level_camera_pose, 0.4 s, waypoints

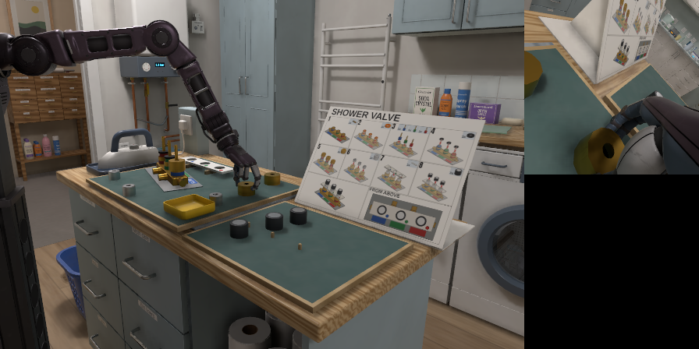R -46 331 1090, 0 100 0, 83 0 -56, 45, tips 12 11 104, 20 69 105, 5 69 105, -8 34 50, -17 33 45. Base. Camera 372, 0 27 96, 100 0 0
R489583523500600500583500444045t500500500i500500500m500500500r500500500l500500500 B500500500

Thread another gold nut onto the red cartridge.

R488576523500600500583500444030t501519497i499491499m500491499r500501498l500501499
